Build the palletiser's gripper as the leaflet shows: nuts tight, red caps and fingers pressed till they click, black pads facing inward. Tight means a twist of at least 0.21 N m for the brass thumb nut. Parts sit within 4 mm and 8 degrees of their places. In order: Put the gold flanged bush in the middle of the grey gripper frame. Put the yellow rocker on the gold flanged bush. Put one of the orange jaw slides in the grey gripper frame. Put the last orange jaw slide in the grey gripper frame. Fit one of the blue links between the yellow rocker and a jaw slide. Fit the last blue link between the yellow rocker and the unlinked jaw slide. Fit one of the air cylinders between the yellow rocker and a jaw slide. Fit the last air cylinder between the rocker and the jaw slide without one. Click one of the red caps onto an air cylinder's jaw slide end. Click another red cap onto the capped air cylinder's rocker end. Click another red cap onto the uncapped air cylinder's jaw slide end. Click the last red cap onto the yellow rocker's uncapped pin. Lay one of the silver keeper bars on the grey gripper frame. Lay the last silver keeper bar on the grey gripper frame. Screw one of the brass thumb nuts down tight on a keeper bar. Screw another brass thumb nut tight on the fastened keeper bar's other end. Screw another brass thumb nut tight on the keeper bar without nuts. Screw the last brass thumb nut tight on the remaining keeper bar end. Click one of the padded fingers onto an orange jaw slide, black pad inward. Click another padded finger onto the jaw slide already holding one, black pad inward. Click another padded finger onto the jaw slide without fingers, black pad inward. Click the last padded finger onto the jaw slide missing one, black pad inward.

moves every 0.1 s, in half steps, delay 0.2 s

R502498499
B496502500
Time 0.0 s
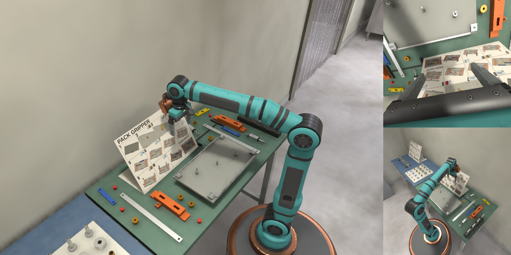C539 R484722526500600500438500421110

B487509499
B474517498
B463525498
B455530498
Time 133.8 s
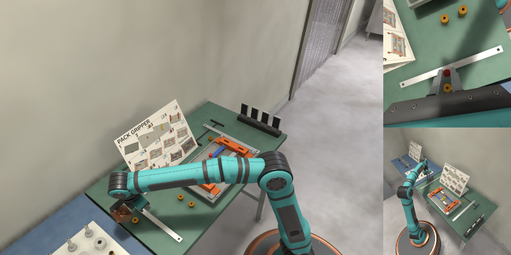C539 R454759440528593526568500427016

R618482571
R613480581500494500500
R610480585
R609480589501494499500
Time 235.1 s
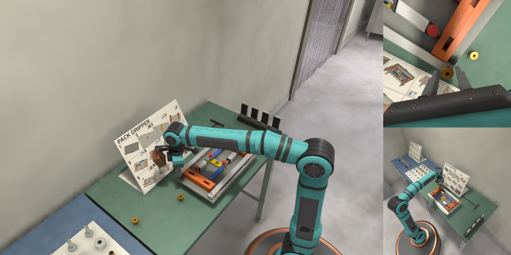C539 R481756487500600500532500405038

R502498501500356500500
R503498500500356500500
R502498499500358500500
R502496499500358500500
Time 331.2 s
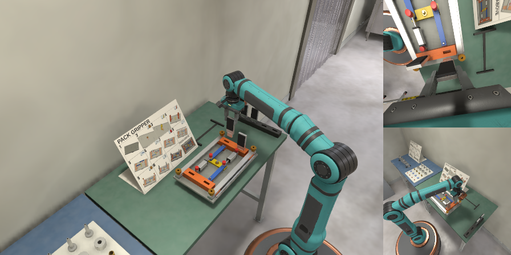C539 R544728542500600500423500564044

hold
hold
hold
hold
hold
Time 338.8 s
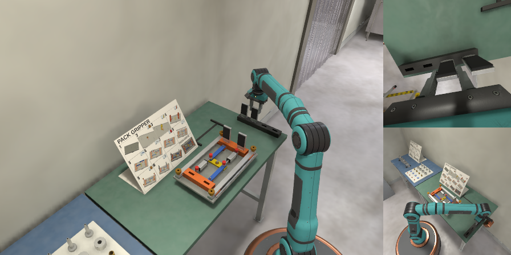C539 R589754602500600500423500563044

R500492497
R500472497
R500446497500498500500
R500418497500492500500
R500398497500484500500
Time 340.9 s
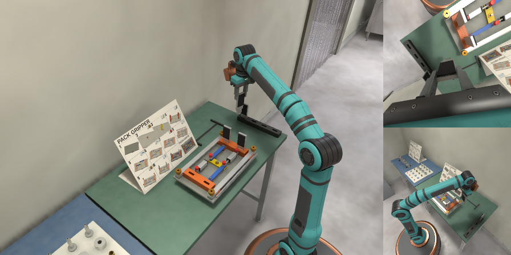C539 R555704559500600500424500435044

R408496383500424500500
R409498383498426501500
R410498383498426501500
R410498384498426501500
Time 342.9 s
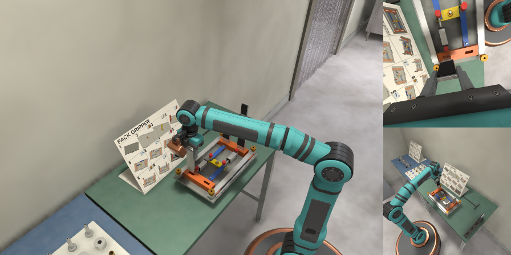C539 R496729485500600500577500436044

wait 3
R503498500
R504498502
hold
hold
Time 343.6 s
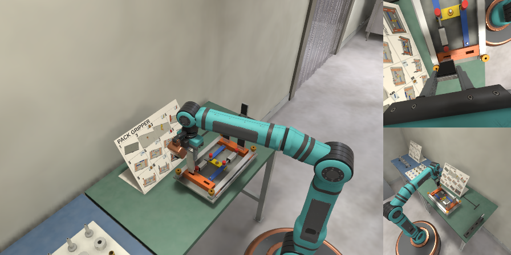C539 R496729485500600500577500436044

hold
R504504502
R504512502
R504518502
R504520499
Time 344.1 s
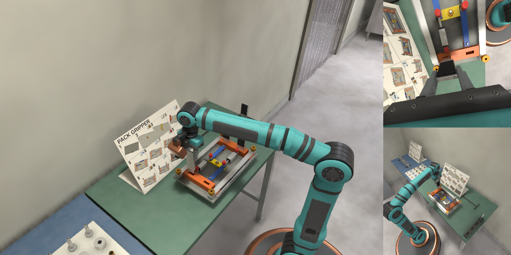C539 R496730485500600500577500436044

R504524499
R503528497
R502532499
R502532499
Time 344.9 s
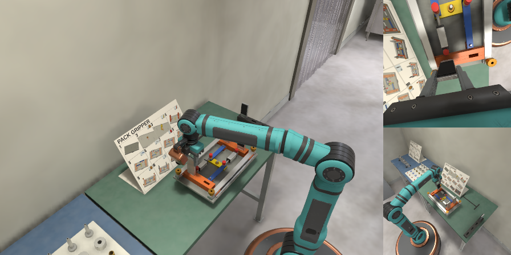C539 R496739485500600500577500436044

R503504500
R503494500
R503492500
hold
hold
R502494499500500500514
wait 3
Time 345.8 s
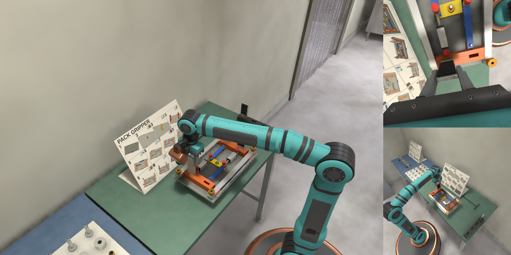C539 R496739485500600500577500436058

R503494500
R503474500
R504450502
R510428512
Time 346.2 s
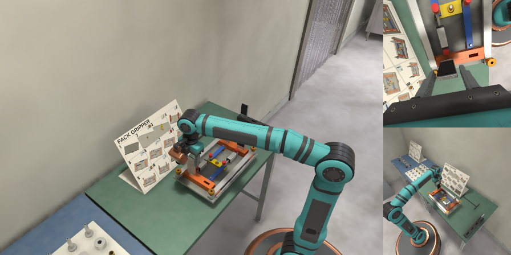C539 R496738485500600500577500436058

R520422527
R539430559
R556446586
R571466608
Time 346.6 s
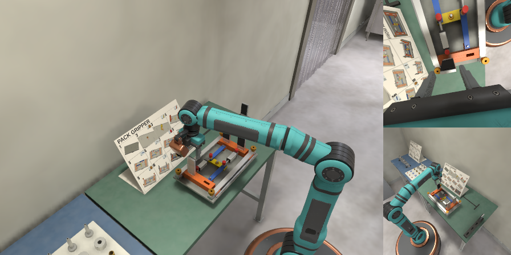C539 R499726489500600500577500436058

R576480616
R577490618
R577494621
R578498620
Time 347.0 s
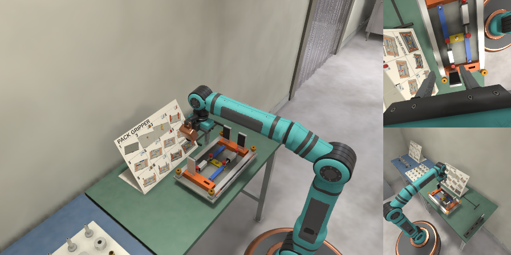C539 R510722508500600500577500436058

R577498621
R578500620
R577500621
R578498620
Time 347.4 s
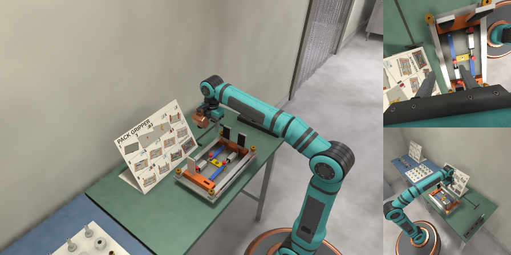C539 R523721528499600499577500436058

R578498620
R577500621
R577500621
R577500621
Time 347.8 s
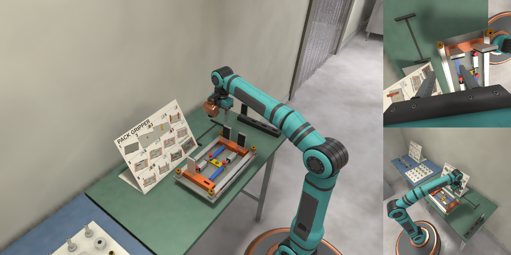C539 R535721548499600500577500436058

R578500620
R578500620
R578500620
R577500621
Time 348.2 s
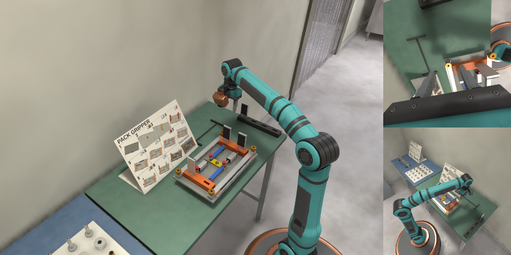C539 R548721568499600500577500436058

R575500619502500499503
R575502619
R575506619
R574520615
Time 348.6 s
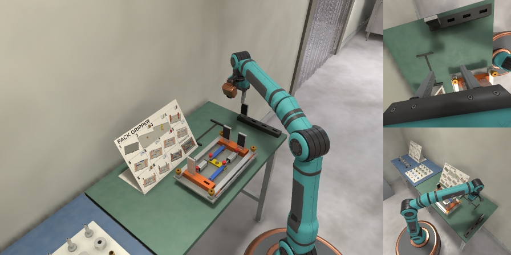C539 R561722589499600500577500436061

R569538609
R560568591
R547590573
R531598544
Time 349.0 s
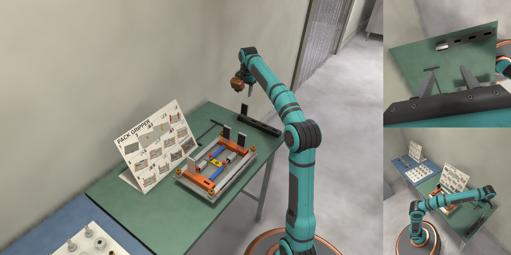C539 R572727608499600500577500436061

R516588523
R507558505
R502530499
R500508497
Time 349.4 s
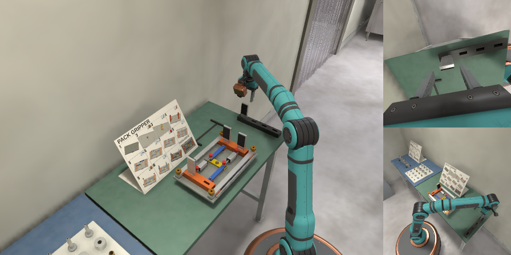C539 R577743614500600500577500436061

hold
hold
hold
hold
hold
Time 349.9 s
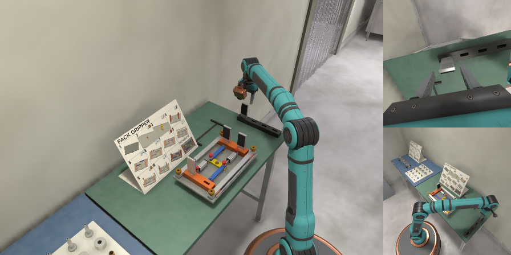C539 R577744614500600500577500436061

hold
R499496496
R498496494
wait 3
R500516497500498500500
R497534497
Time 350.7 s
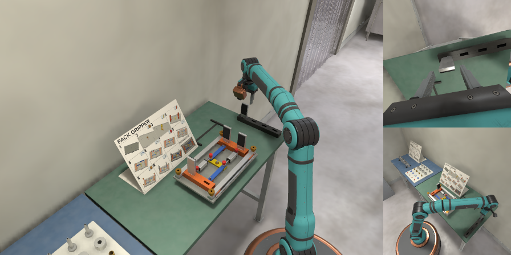C539 R576744613500600500577500436061

R497546497
R499540498500498500500
R500532497
R500524497
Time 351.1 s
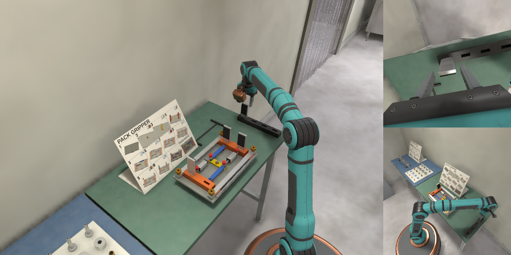C539 R576751613500600500578500437061

R500514497
R500506497500500500492
hold
R500496497500500500477
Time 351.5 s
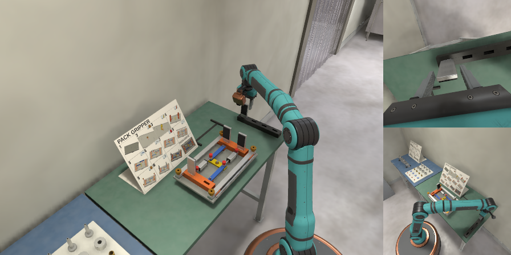C539 R576754613500600500578500437053

R500496497
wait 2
R500492497
R500472497
R500448497
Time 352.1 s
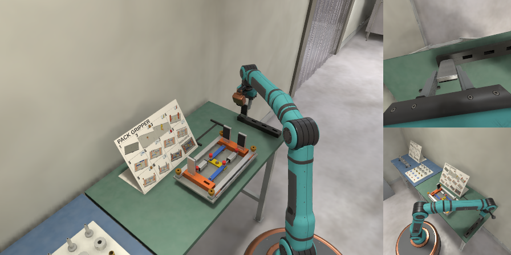C539 R576754613500600500578500437044

R500420497500508500500
R500402497500516500500
R499382496500526500500
R499370493502532499500
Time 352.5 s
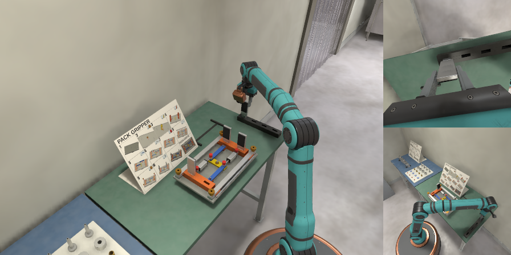C539 R576746613500600500577500436044

R494362481501540499500
R488364469500548500500
R479374445500558500500
R469388425502568501500
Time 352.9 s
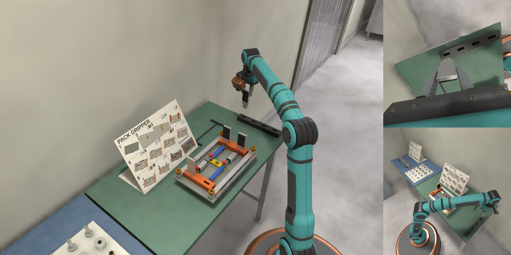C539 R575725612500600500563500422044

R458412401502574501500
R450436387500576500500
R448460378500576500500
R445478372500574500500
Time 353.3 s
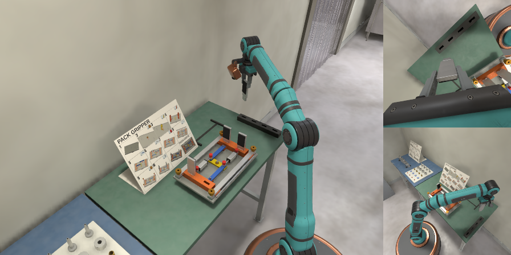C539 R570708600500600500528500404044

R445488369500574500500
R445494368500572502500
R445496369500572502500
R444496369500572502500
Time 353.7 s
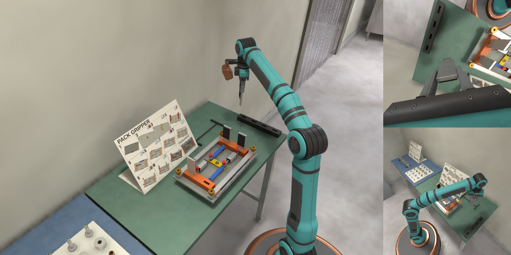C539 R561704579501600500485500401044

R445494368500572500500
R445496369500572500500
R445496368500572500500
R444496368498572501500
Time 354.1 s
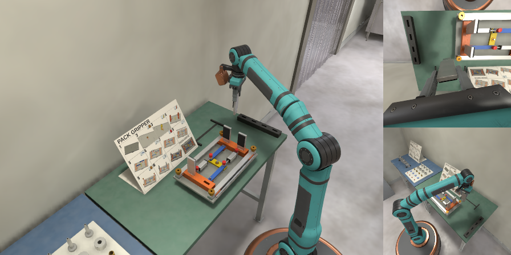C539 R551704557501600500446500416044

R443496368500572503500
R445496370500572503500
R444496370500572500500
R446496370500572500500
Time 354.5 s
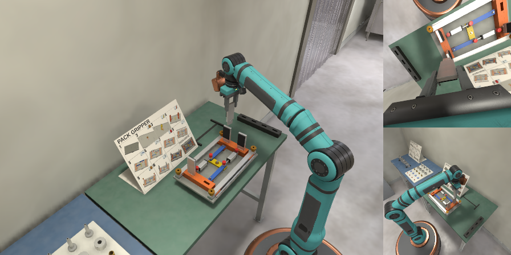C539 R542704536500600500416500446044

R444496370500572500500
R446496369499572502500
R444496370500572502500
R443498370498572502500
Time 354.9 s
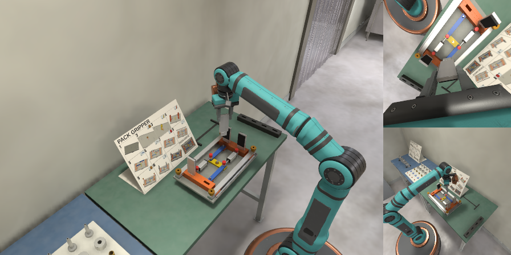C539 R532704514501600501401501485044

R444500370498570502500
R446508371498570500500
R447528378498568500500
R451548388498564501500
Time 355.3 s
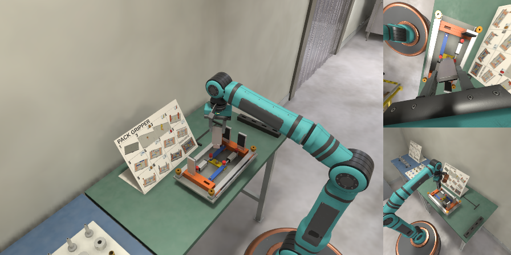C539 R523705492500600500403500526044

R460578408498552501500
R472600429498538501500
R483604456500522500500
R493590478500512500500
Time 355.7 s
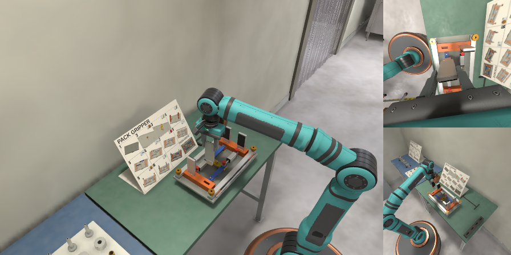C539 R515714474500600500418500558044

R498560491
R502530499
hold
hold
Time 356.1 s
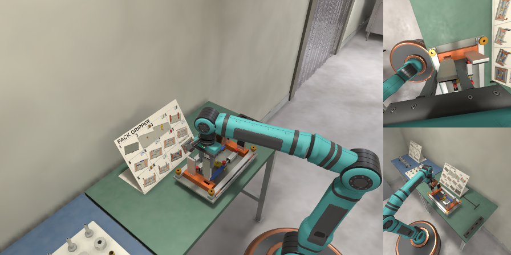C539 R513728470500600500423500564044

R502498499
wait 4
R504498502
hold
hold
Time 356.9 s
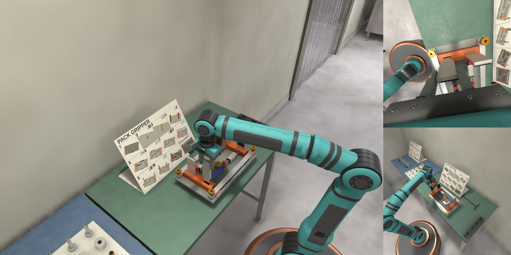C539 R513729470500600500423500564044

hold
hold
R503504500
R503512500
R503518500
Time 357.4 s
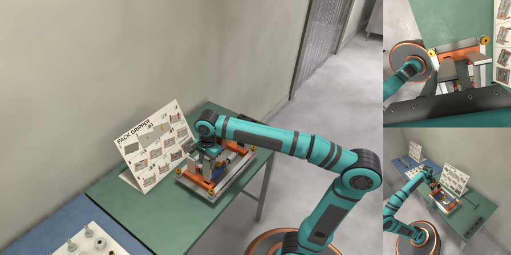C539 R513730471500600500423500564044

R502520499
R502524499
R502528499
R502532499
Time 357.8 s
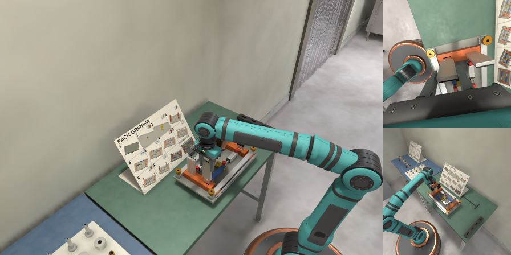C539 R513733471500600500423500564044

R502532499
R502530499
R503524500
R503514500
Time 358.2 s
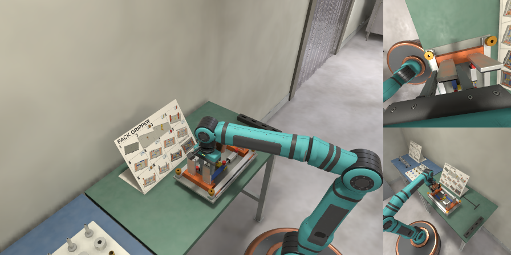C539 R513739471500600500423500564044

hold
R503504500
R503494500
R503492500
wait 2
R502494499500500500514
hold
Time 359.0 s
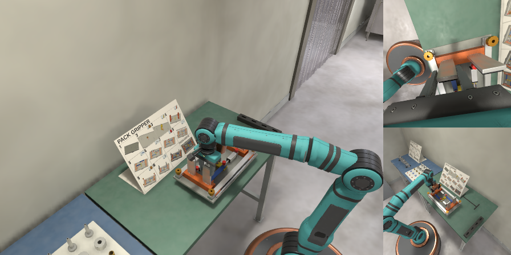C539 R513739471500600500423500564044

R502494499
hold
R503494500
R503476500
R503452500
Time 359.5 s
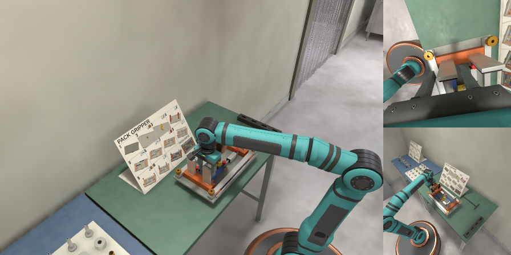C539 R513739471500600500423500564058

R504428502
R509412505500500500508
R524398517
R540392529500500500510
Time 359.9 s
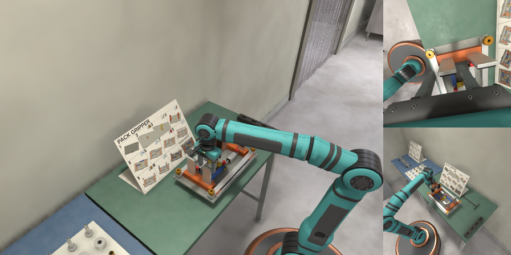C539 R514731471500600500423500564058

R558394543
R568404551500500500505
R562426547
R549448537
